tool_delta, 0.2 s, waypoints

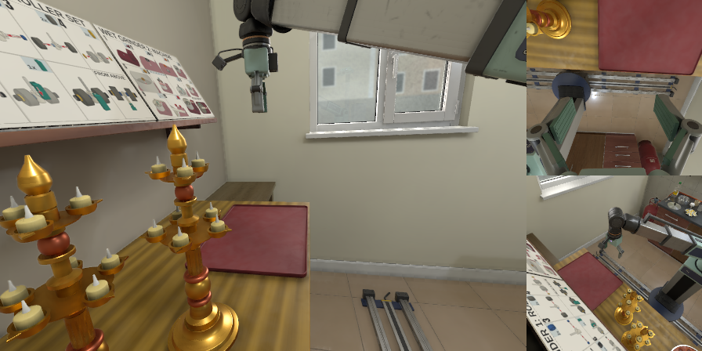R -6 -4 596, 1 100 0, 9 0 100, 96. Camera 403, -1 25 97, 100 6 0

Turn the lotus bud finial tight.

done
